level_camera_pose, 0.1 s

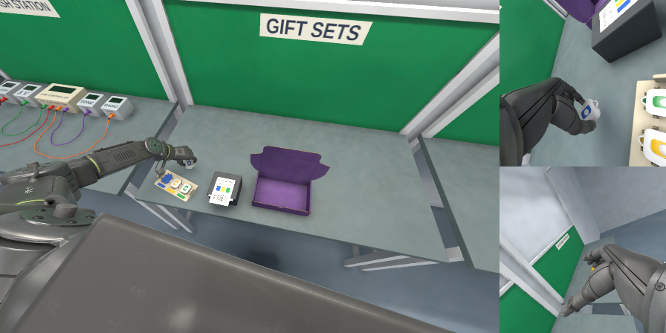R 546 139 123, 32 37 87, 94 -2 -34, 81, tips 13 -10 103, 18 89 104, 3 90 105, -11 90 102, -24 88 86. L -272 681 454, -8 98 19, -93 0 -37, 21, tips 13 -16 105, 13 -62 105, 5 -38 54, -9 -35 49, -18 -34 44. Base. Head 17 57. Camera 744, 0 84 54, 100 0 0
R637535281532537587594498466081t500500500i500500500m500500500r500500500l500500500 L432670364492598519407500463021t500500500i500500500m500500500r500500500l500500500 B500500500 E500500

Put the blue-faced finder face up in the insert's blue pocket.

L432670363492598519407500463006t501492499i501508499 B479462530 E499500
